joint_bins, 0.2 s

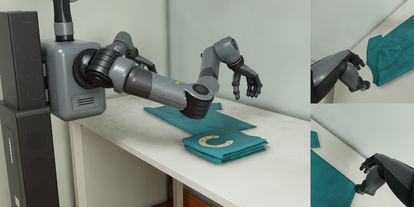R joints 48 50 -34 98 42 -82 45, 682 -229 126, 0 0 -100, 100 -7 0, 47, tips 16 15 124, 26 78 124, 6 79 124, -15 79 121. L joints 24 67 -21 136 48 -85 53, 518 216 132, 1 1 -100, -100 7 -1, 47, tips 17 -15 124, 26 -79 125, 6 -79 125, -15 -79 121. Torso joints 533. Base. Camera -495 -1331 507, 55 80 -25, 82 -57 -3

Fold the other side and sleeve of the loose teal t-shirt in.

128 128 128 127 128 128 128 126 128 128 128 128 128 128 128 128 128 128 128 128 127 128 129 128 128 128 128 127 128 128 128 128 128 128 128 128 128 128 128 128 128 128 128 119
